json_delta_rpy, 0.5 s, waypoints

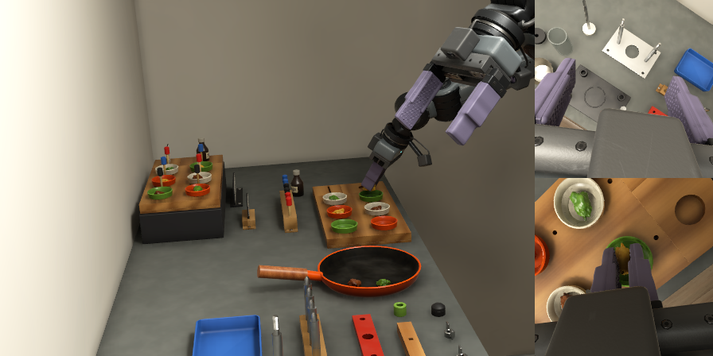R 320 -458 65, 41 -31 -86, -60 -80 0, 14. L 462 383 420, 67 22 -71, 31 -95 0, 94. Base. Camera 792 1320 673, -12 -95 -30, -99 15 -7

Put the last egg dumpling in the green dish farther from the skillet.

{"right": {"position": {"x": 0.9, "y": 0.2, "z": -17.2}, "rotation": {"roll": 0.0, "pitch": 0.0, "yaw": 0.1}}, "left": {"position": {"x": 0.0, "y": 0.0, "z": 0.1}}, "base": {"forward": -0.1, "left": 0.0, "turn_left": 0.0}}
